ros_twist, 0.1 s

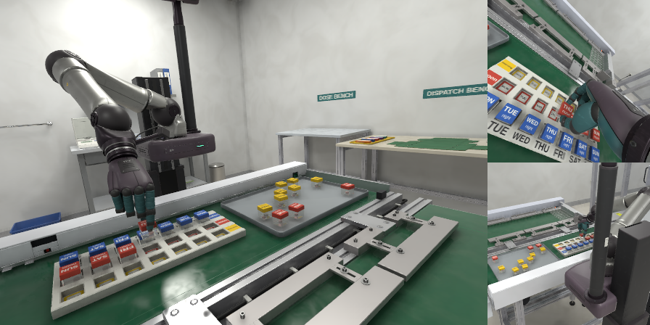R 560 -244 79, 0 0 -100, 100 -1 0, 13, tips 15 28 124, 15 67 125, 7 45 63, -11 43 56, -22 41 51. Base. Camera 1067 -345 286, -80 56 -21, 59 81 -8

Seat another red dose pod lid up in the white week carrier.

twist: {linear: {x: -0.003, y: 0.009, z: 0.000}, angular: {x: 0.00, y: 0.00, z: 0.00}}
gripper: {position: 0.000}
thumb: {thumb_x: 0.000, thumb_y: 0.000, thumb_z: 0.000}
index: {index_x: 0.000, index_y: 0.000, index_z: 0.000}
middle: {middle_x: 0.000, middle_y: 0.000, middle_z: 0.000}
ring: {ring_x: 0.000, ring_y: 0.000, ring_z: 0.000}
little: {little_x: 0.000, little_y: 0.000, little_z: 0.000}
cmd_vel: {linear: {x: 0.000, y: 0.000}, angular: {z: 0.00}}
